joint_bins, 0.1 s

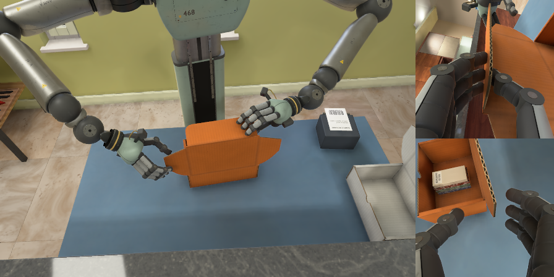R joints 83 79 -111 115 -26 21 142, 457 -225 164, 20 74 -64, 96 -27 -1, 55, tips 0 -37 145, 23 35 147, 0 35 147, -23 35 147. L joints 52 61 -94 115 9 24 63, 456 28 237, 22 -97 -5, -16 1 -99, 0, tips 0 10 144, 23 -4 147, 0 -5 145, -23 -5 145. Torso joints 806. Base. Camera 977 -177 858, -63 11 -77, 24 97 -6

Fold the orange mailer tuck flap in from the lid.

128 128 128 128 128 128 128 109 128 128 128 128 128 128 128 128 128 128 128 128 134 127 127 127 118 127 156 0 128 128 128 128 128 128 128 128 128 128 128 128 128 128 128 128
